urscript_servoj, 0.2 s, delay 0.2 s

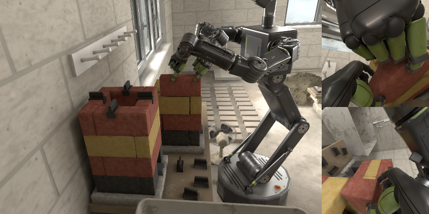R joints 103 -9 -89 80 54 -67 19, 519 205 424, 59 -21 -78, 38 92 4, 31, tips 15 15 125, 16 79 126, 6 44 63, -10 43 56, -22 42 51. L joints 84 31 -52 61 102 -89 -92, 619 168 426, 46 -16 -87, 37 93 3, 31, tips 17 -15 125, 17 -79 125, 6 -45 63, -10 -43 56, -22 -42 51. Torso joints 464. Base. Camera 888 1246 813, -16 -88 -44, -98 21 -7
servoj([1.8052, -0.1538, -1.5578, 1.3934, 0.9417, -1.1656, 0.3259]) # right
rq_move(171) # right
set_thumb([0.015, 0.015, 0.125]) # right
set_index([0.016, 0.079, 0.126]) # right
set_middle([0.006, 0.044, 0.063]) # right
set_ring([-0.010, 0.043, 0.056]) # right
set_little([-0.022, 0.042, 0.051]) # right
servoj([1.4695, 0.5420, -0.9094, 1.0568, 1.7725, -1.5455, -1.6088]) # left
rq_move(172) # left
set_thumb([0.017, -0.015, 0.125]) # left
set_index([0.017, -0.079, 0.125]) # left
set_middle([0.006, -0.045, 0.063]) # left
set_ring([-0.010, -0.043, 0.056]) # left
set_little([-0.022, -0.042, 0.051]) # left
set_torso([0.464])
set_base([0.000, 0.000, 0.0000])

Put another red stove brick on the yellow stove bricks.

servoj([1.8111, -0.1525, -1.5534, 1.4025, 0.9424, -1.1722, 0.3299]) # right
rq_move(211) # right
set_thumb([0.020, 0.046, 0.116]) # right
set_index([0.019, 0.047, 0.117]) # right
set_middle([0.006, 0.045, 0.063]) # right
set_little([-0.022, 0.042, 0.050]) # right
servoj([1.4728, 0.5464, -0.9074, 1.0679, 1.7752, -1.5496, -1.5986]) # left
rq_move(212) # left
set_thumb([0.014, -0.046, 0.117]) # left
set_index([0.019, -0.047, 0.116]) # left
set_little([-0.021, -0.041, 0.051]) # left
set_base([0.000, 0.000, 0.0001])
